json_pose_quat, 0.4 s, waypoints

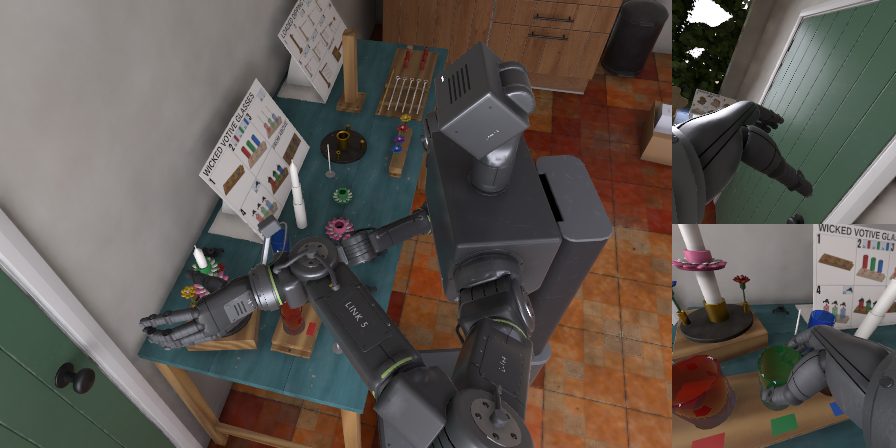R 416 -137 890, 44 37 -82, 64 -77 0, 48, tips 14 8 104, 18 69 105, 3 69 105, -11 64 102, -23 64 92. L 541 234 1449, 91 -33 -26, -39 -90 -21, 81, tips 13 10 103, 18 -89 104, 3 -89 105, -11 -90 102, -24 -88 86. Base. Camera 301 610 2066, 1 -62 -78, -100 4 -5
{"right": {"position": [0.416, -0.137, 0.890], "rotation": [0.102, -0.896, -0.326, -0.283], "gripper": 0.048, "thumb": [0.014, 0.008, 0.104], "index": [0.018, 0.069, 0.105], "middle": [0.003, 0.069, 0.105], "ring": [-0.011, 0.064, 0.102], "little": [-0.023, 0.064, 0.092]}, "left": {"position": [0.541, 0.234, 1.449], "rotation": [0.040, 0.762, -0.224, 0.607], "gripper": 0.081, "thumb": [0.013, 0.010, 0.103], "index": [0.018, -0.089, 0.104], "middle": [0.003, -0.089, 0.105], "ring": [-0.011, -0.090, 0.102], "little": [-0.024, -0.088, 0.086]}, "base": [0.000, 0.000, 0.000]}

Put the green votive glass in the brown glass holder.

{"right": {"position": [0.416, -0.137, 0.888], "gripper": 0.034, "thumb": [0.014, 0.022, 0.103], "index": [0.018, 0.060, 0.105], "middle": [0.003, 0.065, 0.105], "ring": [-0.011, 0.062, 0.102]}, "left": {"position": [0.541, 0.235, 1.449], "rotation": [0.040, 0.761, -0.224, 0.607]}, "base": [0.000, 0.000, 0.001]}
